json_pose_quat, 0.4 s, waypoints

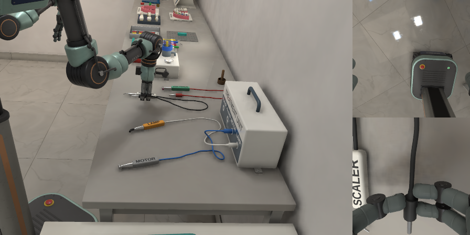R 400 -276 36, -4 6 -100, -78 -62 0, 7, tips 0 -14 129, 12 9 130, -12 11 131. L 462 233 129, 0 0 -100, 0 -100 0, 126, tips 0 75 145, 12 -74 147, -12 -74 147. Base. Camera -514 -952 655, 74 42 -53, 54 -84 8
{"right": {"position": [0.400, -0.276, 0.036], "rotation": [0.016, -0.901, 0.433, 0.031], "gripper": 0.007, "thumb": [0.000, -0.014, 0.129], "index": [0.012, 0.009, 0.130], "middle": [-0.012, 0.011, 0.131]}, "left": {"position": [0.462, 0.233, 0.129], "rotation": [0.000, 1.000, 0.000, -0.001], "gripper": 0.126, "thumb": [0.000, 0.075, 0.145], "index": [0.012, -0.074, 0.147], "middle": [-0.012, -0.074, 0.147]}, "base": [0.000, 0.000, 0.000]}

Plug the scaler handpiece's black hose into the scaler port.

{"right": {"position": [0.407, -0.307, 0.056], "rotation": [0.011, -0.978, 0.206, 0.035], "gripper": 0.000, "thumb": [0.000, 0.000, 0.119], "index": [0.012, -0.002, 0.124], "middle": [-0.012, -0.002, 0.123]}, "left": {"position": [0.462, 0.233, 0.128]}}
